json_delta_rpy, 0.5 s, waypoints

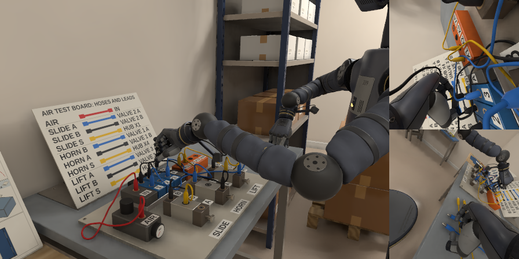R 307 -196 869, 0 0 -100, 39 92 0, 14, tips 17 26 106, 17 68 107, 7 43 74, -10 40 66, -21 39 59. L 731 144 934, 77 23 -59, -26 97 3, 1, tips 18 -34 107, 19 -54 110, 6 -45 63, -10 -43 56, -22 -42 51. Base. Camera 448 938 1251, 18 -95 -25, -98 -19 0

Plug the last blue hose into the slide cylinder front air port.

{"right": {"position": {"x": -1.1, "y": -4.3, "z": -29.3}, "rotation": {"roll": 0.0, "pitch": 0.0, "yaw": 0.5}, "thumb": {"thumb_x": -0.2, "thumb_y": -0.5, "thumb_z": 0.0}, "index": {"index_x": -0.3, "index_y": 0.0, "index_z": -0.1}, "middle": {"middle_x": 0.0, "middle_y": 0.3, "middle_z": -0.6}, "ring": {"ring_x": 0.0, "ring_y": -0.1, "ring_z": 0.0}, "little": {"little_x": 0.2, "little_y": 0.0, "little_z": 0.1}}, "left": {"position": {"x": -1.0, "y": 0.6, "z": -14.6}, "rotation": {"roll": -1.1, "pitch": 0.3, "yaw": 0.0}, "grip": 0.00, "thumb": {"thumb_x": 1.0, "thumb_y": -9.6, "thumb_z": -5.4}, "index": {"index_x": 3.1, "index_y": 12.9, "index_z": -7.6}, "middle": {"middle_x": 0.0, "middle_y": 0.0, "middle_z": -0.1}, "ring": {"ring_x": -0.4, "ring_y": 0.5, "ring_z": -0.2}, "little": {"little_x": 0.4, "little_y": 0.0, "little_z": -0.1}}}
